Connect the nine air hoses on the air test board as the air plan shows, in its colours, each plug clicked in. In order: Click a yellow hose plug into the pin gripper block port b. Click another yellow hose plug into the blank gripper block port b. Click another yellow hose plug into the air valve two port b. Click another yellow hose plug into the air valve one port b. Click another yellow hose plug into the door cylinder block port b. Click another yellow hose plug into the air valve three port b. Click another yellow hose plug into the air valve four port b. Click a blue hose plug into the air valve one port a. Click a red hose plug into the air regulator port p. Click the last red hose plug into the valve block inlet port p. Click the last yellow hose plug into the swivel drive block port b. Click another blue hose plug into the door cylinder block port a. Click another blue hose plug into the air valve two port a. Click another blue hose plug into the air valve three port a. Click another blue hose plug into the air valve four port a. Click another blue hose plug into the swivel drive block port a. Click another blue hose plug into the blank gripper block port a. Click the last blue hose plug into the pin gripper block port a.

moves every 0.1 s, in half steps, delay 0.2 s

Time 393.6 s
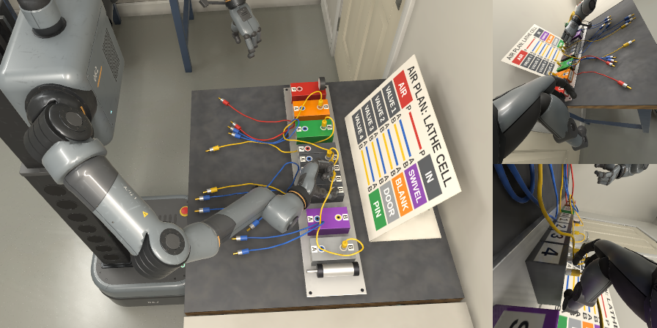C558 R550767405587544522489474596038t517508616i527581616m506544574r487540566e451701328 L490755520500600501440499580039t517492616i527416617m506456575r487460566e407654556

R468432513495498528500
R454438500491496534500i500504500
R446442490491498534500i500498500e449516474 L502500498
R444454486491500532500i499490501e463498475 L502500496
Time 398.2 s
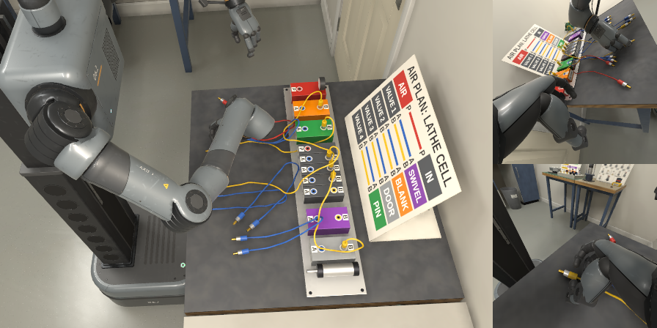C558 R467782443459588476467510594014t517525608i526567609m506544575r487540567e460714357 L489755521500600500440500580039t517492616i527416617m506456575r487460566e406654556

R500510500
R500510500
R500510500
R500510500500502500500
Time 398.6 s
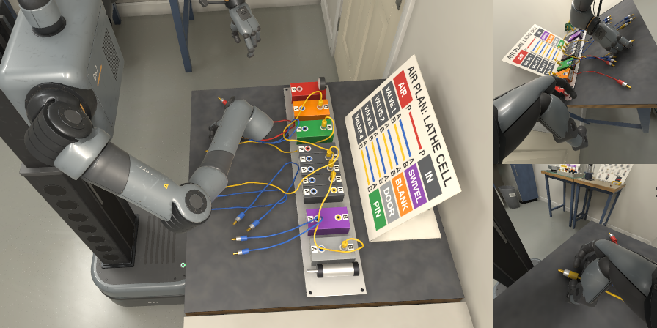C558 R467784444459588477468510594014t517525608i526567609m506544575r487540567e459714357 L489755521500600500440500580039t517492616i527416617m506456575r487460566e406654556

R500510500
R500510500
R500510498
R500500498
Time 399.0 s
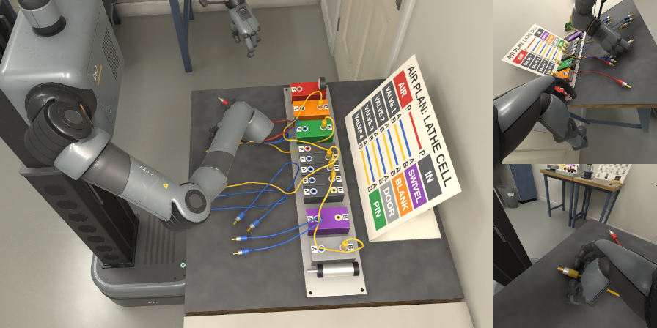C558 R467786444459588477469510594014t518525608i526567609m506544575r487540567e459715358 L489755521500600500440500580039t517492616i527416617m506456575r487460566e406654556

hold
R500500500
hold
hold
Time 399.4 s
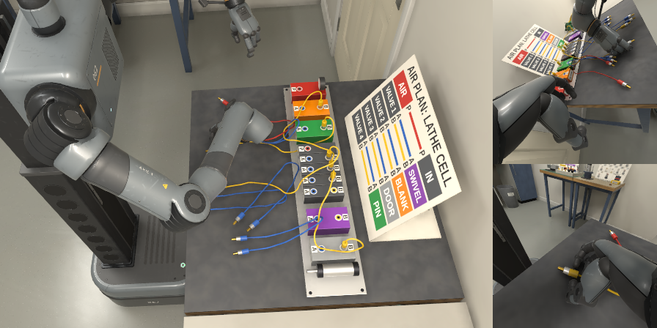C558 R467786444459588477469510594014t518525608i526567609m506544575r487540567e459715358 L489755521500600500440500580039t517492616i527416617m506456575r487460566e406654556

hold
R500498500t500505500i500495500
R500496500
Ri500495500
Ri500495500
R500498500t500501500i500495500
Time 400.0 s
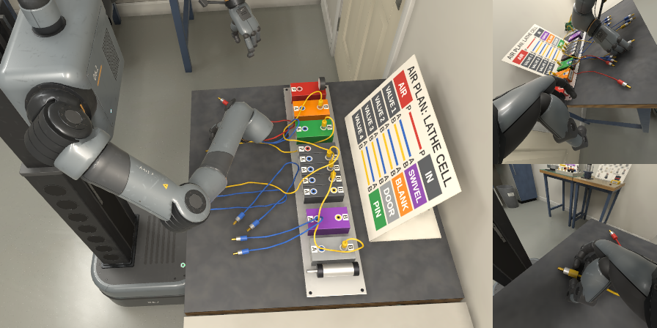C558 R467786444459588477469510594008t518529608i525563609m506544575r487540567e459715357 L489755521500600500440500580039t517492616i527416617m506456575r487460566e406654556

Rt500502500i500495500
Rt500502500i500495500
Rt500504500i500497500
Rt501506497i500494496m500500499r500500499
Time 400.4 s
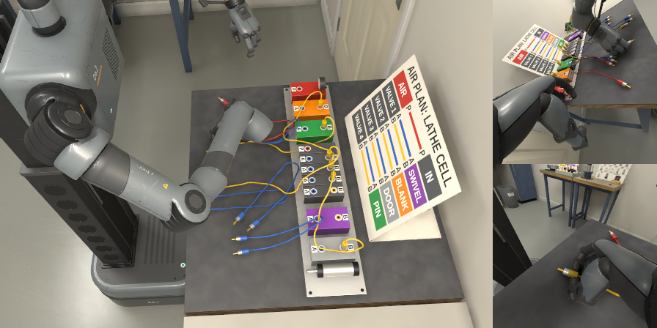C558 R467785444459588477469510594003t518531608i525557609m506544575r487540567e459715357 L489755521500600500440500580039t517492616i527416617m506456575r487460566e406654556

Rt502514493i499488491m500500497r500500497
Rt503519489i499482486
Ri499483487m500500497r500500497
Rt503517492i499484490m500500497r500500497
